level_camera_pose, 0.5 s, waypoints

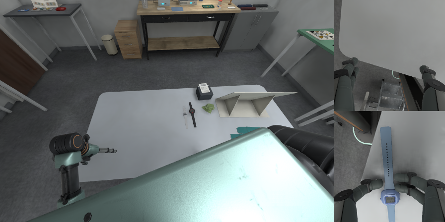R 239 825 109, 0 100 0, -49 1 87, 21, tips 0 -20 130, 12 17 130, -12 17 130. L -363 640 119, 0 100 0, 94 0 34, 126, tips 0 75 145, 12 -74 147, -12 -74 147. Base. Head -20 57. Camera 824, 0 84 54, 100 0 0
R560706277500600500451501587021t500500500i500500500m500500500 L409660280500600500594500534126t500500500i500500500m500500500 B500500500 E500500

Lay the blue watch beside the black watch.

R560706277500600500451500587014t500501500i500491500m500498500 E498500
